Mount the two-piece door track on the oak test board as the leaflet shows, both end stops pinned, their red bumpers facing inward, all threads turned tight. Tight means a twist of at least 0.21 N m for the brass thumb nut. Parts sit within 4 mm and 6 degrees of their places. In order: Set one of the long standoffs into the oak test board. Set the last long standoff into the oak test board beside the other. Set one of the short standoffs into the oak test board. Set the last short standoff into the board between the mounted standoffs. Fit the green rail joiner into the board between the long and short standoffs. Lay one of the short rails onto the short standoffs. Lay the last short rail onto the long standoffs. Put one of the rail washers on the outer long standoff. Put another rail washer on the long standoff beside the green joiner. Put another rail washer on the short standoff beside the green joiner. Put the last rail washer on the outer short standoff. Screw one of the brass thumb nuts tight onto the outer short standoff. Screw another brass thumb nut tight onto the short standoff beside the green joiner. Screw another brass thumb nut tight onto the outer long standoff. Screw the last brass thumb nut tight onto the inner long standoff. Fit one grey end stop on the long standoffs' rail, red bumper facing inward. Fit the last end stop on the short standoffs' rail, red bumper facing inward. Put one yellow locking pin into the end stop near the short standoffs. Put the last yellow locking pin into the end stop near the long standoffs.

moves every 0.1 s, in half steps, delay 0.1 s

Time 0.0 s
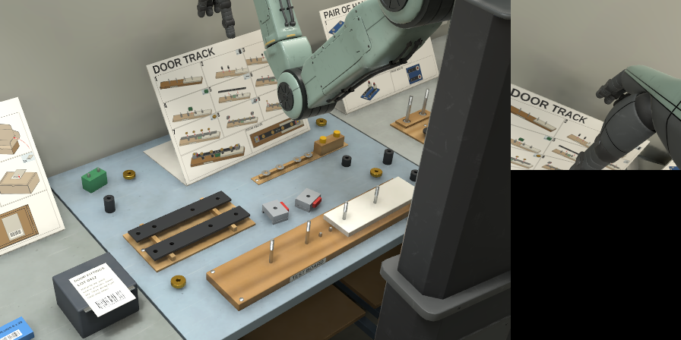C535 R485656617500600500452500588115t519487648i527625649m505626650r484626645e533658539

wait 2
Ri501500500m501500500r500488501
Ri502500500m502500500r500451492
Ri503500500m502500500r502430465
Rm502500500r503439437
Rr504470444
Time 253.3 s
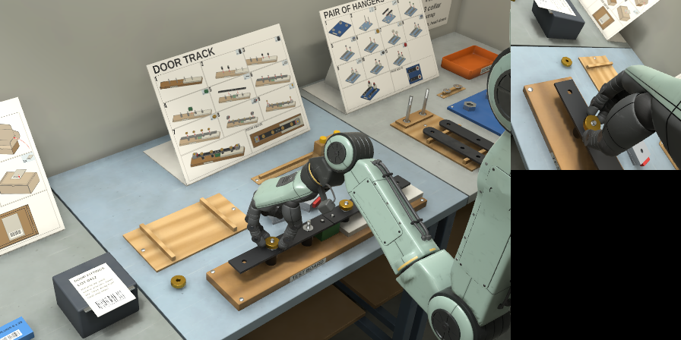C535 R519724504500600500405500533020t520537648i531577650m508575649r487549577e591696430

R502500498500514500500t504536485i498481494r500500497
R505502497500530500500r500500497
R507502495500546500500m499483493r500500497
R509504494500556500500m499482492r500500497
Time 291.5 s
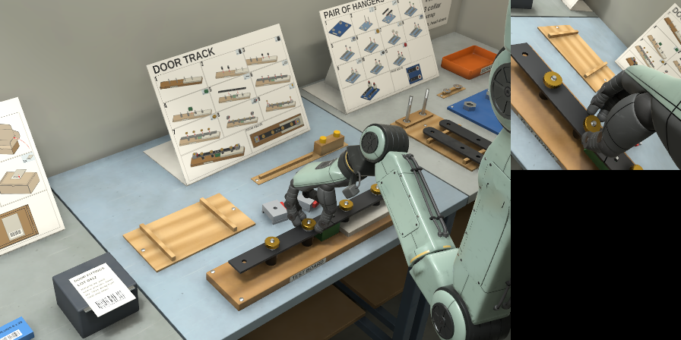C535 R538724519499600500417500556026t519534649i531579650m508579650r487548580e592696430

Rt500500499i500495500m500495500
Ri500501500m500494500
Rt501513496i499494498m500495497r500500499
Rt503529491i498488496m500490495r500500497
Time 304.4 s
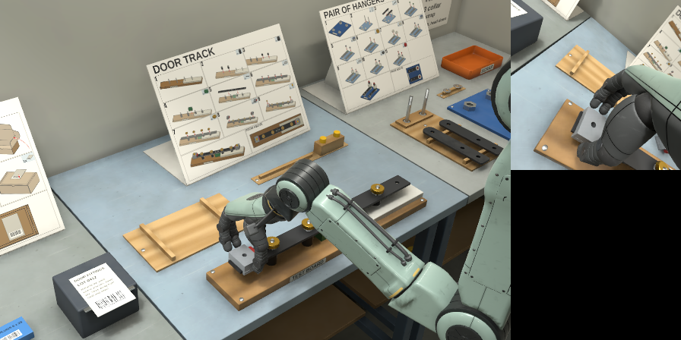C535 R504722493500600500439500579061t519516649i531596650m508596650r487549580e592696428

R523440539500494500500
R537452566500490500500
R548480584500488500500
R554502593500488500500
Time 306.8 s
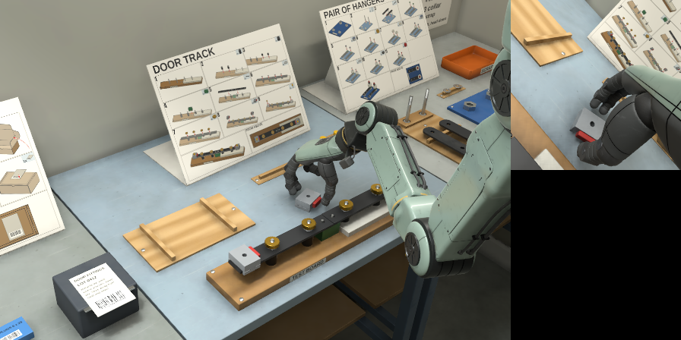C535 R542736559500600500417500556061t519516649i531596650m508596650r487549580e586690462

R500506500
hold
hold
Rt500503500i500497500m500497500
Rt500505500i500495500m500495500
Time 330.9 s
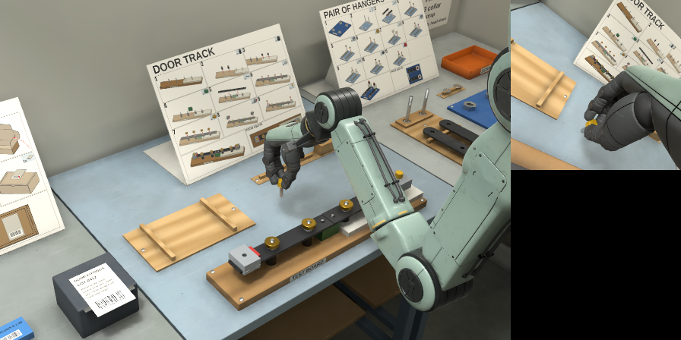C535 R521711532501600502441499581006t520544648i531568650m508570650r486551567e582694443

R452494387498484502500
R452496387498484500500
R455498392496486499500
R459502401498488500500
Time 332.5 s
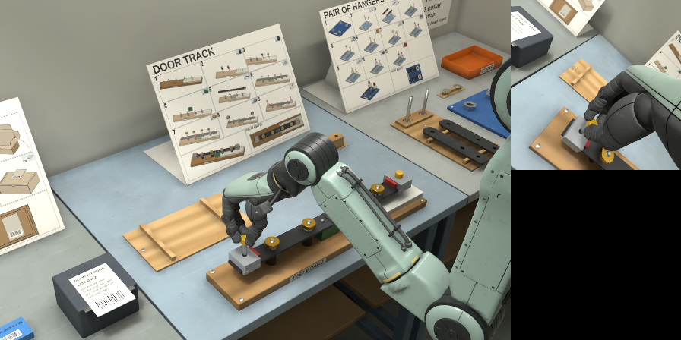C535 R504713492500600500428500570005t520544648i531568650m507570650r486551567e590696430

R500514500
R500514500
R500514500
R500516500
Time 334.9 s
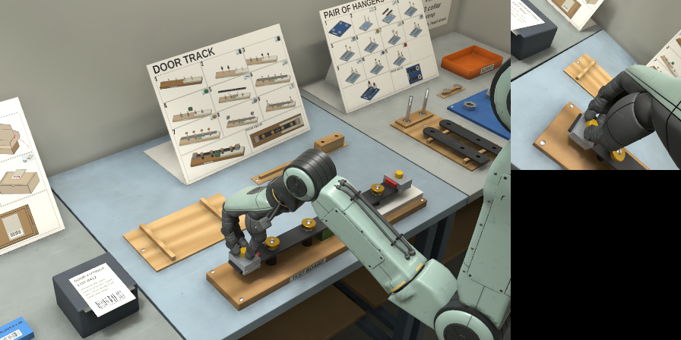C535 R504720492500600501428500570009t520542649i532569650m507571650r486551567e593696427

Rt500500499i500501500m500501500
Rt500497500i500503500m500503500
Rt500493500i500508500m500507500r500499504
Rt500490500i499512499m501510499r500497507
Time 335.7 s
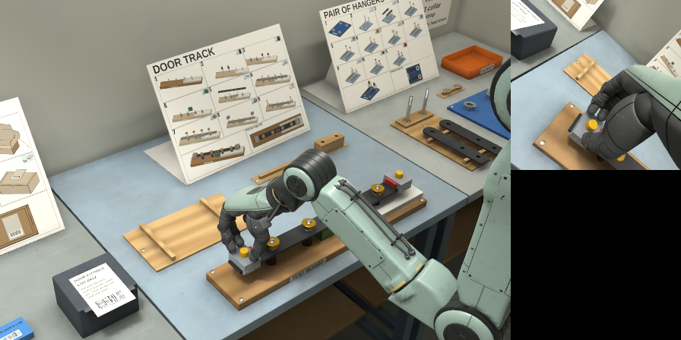C535 R504720492500600501428500570030t520532648i530581650m508581650r487548577e593696427

Rr500500502
hold
hold
R500488500t500496500i500504500m500504500
R500472500t500492500i500508500m500508500
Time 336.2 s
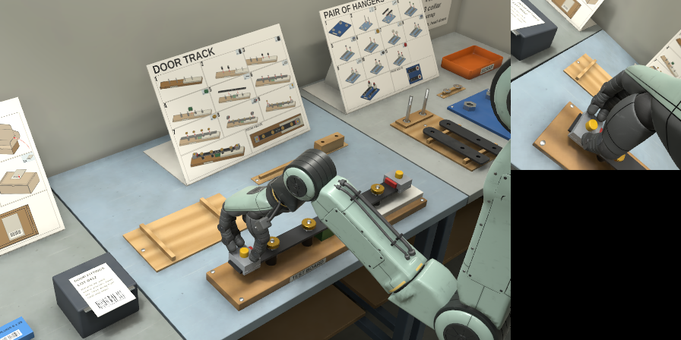C535 R504719492500600501428500570031t520531648i530581650m508581650r487548579e593696428

R502452500t500489500i500510500m500511500
R502436498t500489500i500511500m500511500
R507424493t500489500i500511500m500511500
R515418486t500489500i500511500m500511500
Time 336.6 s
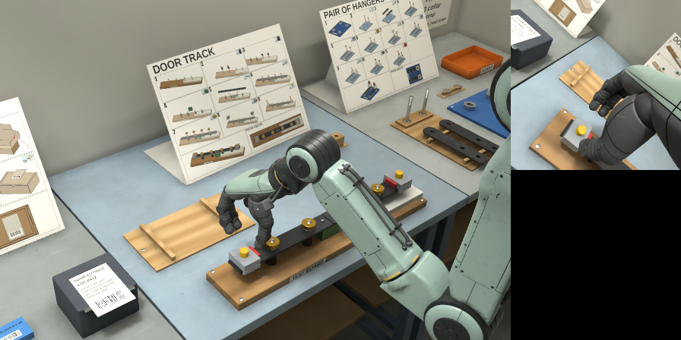C535 R505706491500600501428499570057t519518648i530594650m508595650r487548579e588696431

R519424483t500491500i500509500m500508500
R521436484m500505500
R517454485
R512470490
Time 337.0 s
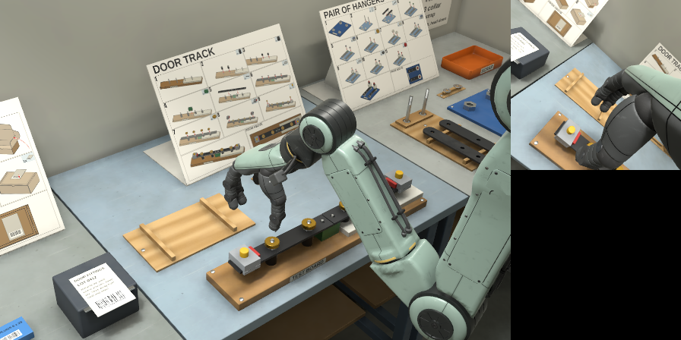C535 R509691488500600501428499570074t519510648i530603650m508603650r487548579e583696434

R507486495
hold
hold
hold
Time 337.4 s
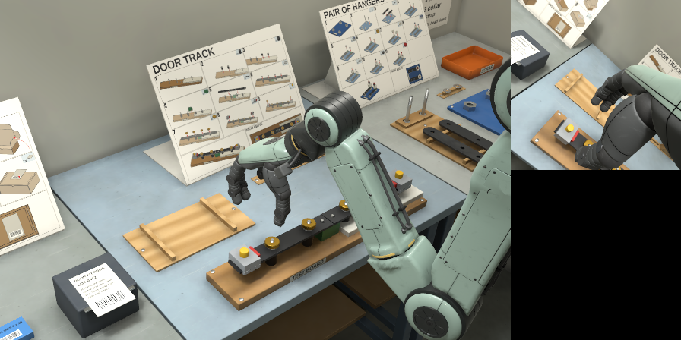C535 R510690487500600501428500570075t519509648i530603650m508603650r487548579e582695435

hold
hold
hold
hold
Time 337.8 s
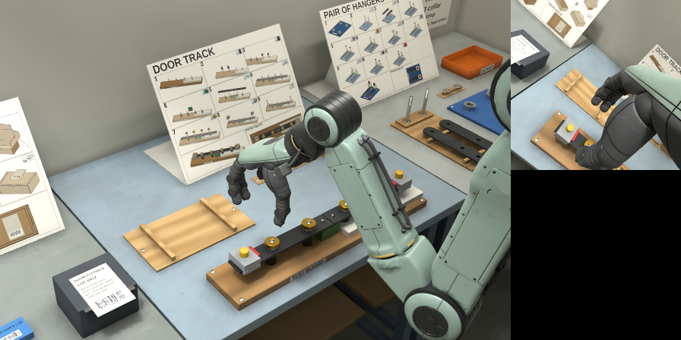C535 R510690487500600501428500570075t519509648i530603650m508603650r487548579e582695435

hold
hold
hold
hold
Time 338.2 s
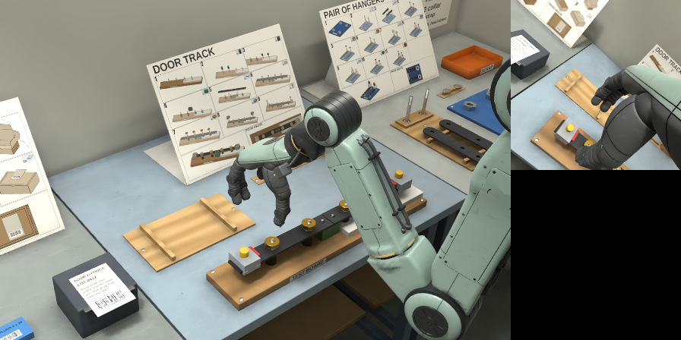C535 R510690487500600501428500570075t519509648i530603650m508603650r487548579e582695435

done
